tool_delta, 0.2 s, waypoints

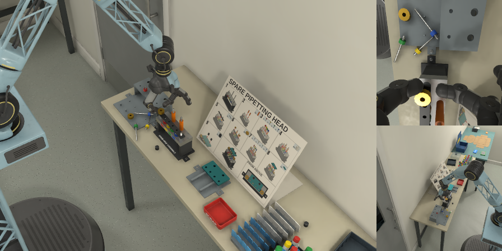R -92 1389 1426, -2 100 -2, 82 2 57, 20, tips 0 -38 165, 30 99 174, 0 5 158, -30 99 174. Base. Camera 1509, 0 72 69, 100 0 0

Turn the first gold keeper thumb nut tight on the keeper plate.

R509488506497500499480t500541479i500502499m500478485r500502499 B500500500
